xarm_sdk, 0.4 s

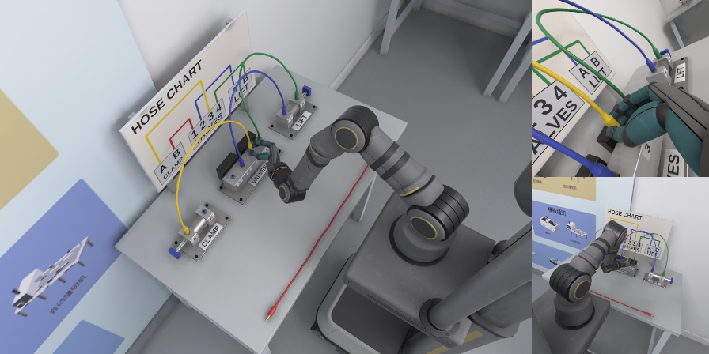R 616 -26 96, 97 16 -16, 14 -99 -9, 8, tips 11 28 104, 21 48 106, 5 49 105. Base. Camera 110 510 1152, 33 -38 -86, -82 -56 -7
arm.set_servo_cartesian([615.6, -25.7, 96.1, -150.7, -79.4, -20.6])
arm.set_gripper_position(84)
arm.move_thumb(11.5, 28.1, 104.1)
arm.move_index(20.6, 48.3, 105.9)
arm.move_middle(4.9, 49.0, 104.5)
base.move(0.0, 0.0, 0.0)

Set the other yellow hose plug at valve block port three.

arm.set_servo_cartesian([615.3, -25.8, 91.8, -150.1, -79.4, -21.2])
arm.set_gripper_position(0)
arm.move_thumb(15.3, 49.2, 96.0)
arm.move_index(17.8, 36.2, 101.0)
arm.move_middle(4.4, 39.6, 100.0)
base.move(0.1, 0.0, 0.0)
